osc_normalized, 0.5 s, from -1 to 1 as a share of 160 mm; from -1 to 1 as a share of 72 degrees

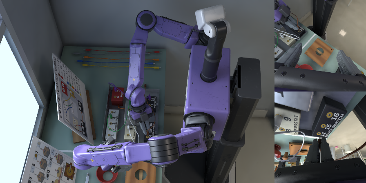R 297 101 85, -30 43 -85, -82 -57 0, 10. L 361 323 249, -59 -39 -71, -55 83 0, 94. Base. Camera 164 906 1624, 11 -55 -83, -99 -15 -3

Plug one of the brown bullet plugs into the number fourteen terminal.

[0.009, 0.009, -0.080, 0.005, 0.005, 0.000, 1.00, 0.000, 0.000, 0.000, 0.000, 0.000, 0.000, -1.00, 0.000, 0.000, 0.000]
